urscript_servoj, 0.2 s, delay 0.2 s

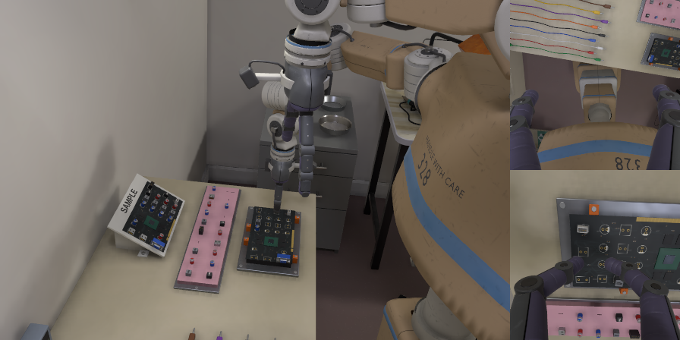R joints 78 70 -104 113 -67 -14 52, 277 -423 64, 0 0 -100, 21 98 0, 23, tips 0 -21 146, 0 19 147. L joints 158 -15 -133 74 -31 78 -72, 346 9 471, 0 0 -100, 0 -100 0, 126, tips 0 75 146, 0 -74 147. Torso joints 571. Base. Camera 493 626 848, -12 -83 -54, -99 11 6
servoj([1.3595, 1.2267, -1.8164, 1.9726, -1.1758, -0.2410, 0.9149]) # right
rq_move(209) # right
set_thumb([0.000, -0.021, 0.146]) # right
set_index([0.000, 0.019, 0.147]) # right
servoj([2.7554, -0.2703, -2.3277, 1.2951, -0.5409, 1.3536, -1.2595]) # left
rq_move(0) # left
set_thumb([0.000, 0.075, 0.146]) # left
set_index([0.000, -0.074, 0.147]) # left
set_torso([0.571])
set_base([0.000, 0.000, 0.0000])

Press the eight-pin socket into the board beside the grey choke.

servoj([1.4013, 0.9000, -1.7914, 1.5319, -1.2059, -0.0982, 0.8343]) # right
rq_move(201) # right
set_thumb([0.000, -0.022, 0.146]) # right
set_index([0.000, 0.021, 0.147]) # right
servoj([2.7541, -0.2684, -2.3219, 1.3040, -0.5429, 1.3450, -1.2558]) # left
set_torso([0.573])
set_base([0.000, 0.000, -0.0002])
